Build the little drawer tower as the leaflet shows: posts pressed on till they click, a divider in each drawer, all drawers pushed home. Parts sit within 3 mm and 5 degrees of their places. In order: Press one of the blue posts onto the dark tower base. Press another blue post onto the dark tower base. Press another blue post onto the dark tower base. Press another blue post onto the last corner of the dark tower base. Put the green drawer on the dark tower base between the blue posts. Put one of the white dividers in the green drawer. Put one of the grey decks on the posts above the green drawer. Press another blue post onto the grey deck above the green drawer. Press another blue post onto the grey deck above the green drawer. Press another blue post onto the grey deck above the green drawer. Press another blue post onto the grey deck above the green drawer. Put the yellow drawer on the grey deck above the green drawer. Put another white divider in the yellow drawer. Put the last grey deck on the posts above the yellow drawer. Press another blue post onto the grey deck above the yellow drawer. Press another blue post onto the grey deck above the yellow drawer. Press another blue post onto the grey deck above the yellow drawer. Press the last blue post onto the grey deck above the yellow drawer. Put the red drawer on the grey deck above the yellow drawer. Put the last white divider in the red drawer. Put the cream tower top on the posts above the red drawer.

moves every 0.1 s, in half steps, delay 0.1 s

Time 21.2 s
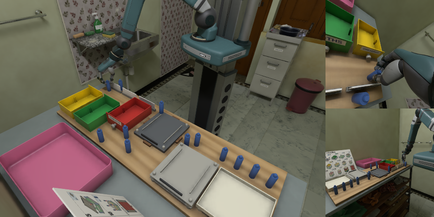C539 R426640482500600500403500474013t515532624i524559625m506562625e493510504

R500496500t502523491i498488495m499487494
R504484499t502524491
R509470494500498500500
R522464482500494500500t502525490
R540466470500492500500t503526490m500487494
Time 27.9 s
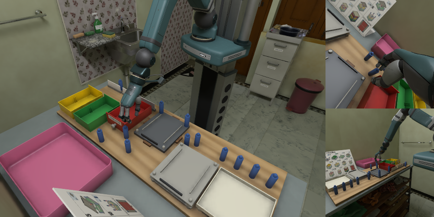C539 R469630398500600501440501420032t515523624i524571625m506571625e518509469

R450502496499506502500
R475498500
hold
R498500500
hold
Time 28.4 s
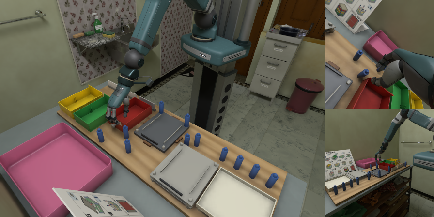C539 R460630397500600500437500422032t515523624i524571625m506571625e513513468

hold
hold
R507508494
R516520488500496500500
R523534484
R524540482500496498500t500503500i500497500m500497500
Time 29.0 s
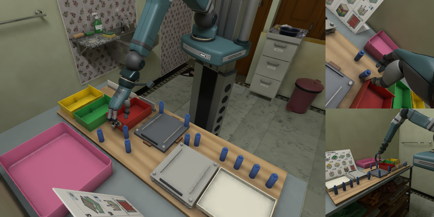C539 R461632395500600500438500422032t515523624i524571625m506571625e513515467

R516538488t501506499m500497499
R505532497500498500500t500502500m500498500
R500518500t501508499i500496499m500496499
Rt499499501i500499500m500500501
Rt500507499i500496499m500496499
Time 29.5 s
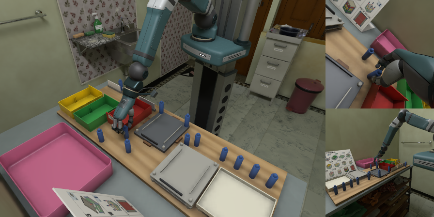C539 R465641393500600500440500420026t516527623i524568625m506568625e512520463

Rt499500501i500498501m500497501
Rt500502501m500496501
Rt500496501i500498501m500502501
Ri500495500m500502500
Ri500495500
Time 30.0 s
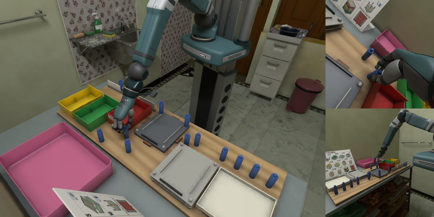C539 R465641393500600500440500420019t515530624i524564626m506564626e512520463

Ri500495500
Ri500495500
Ri500494500
Ri500494500
Rt500506499i499497499m500497499
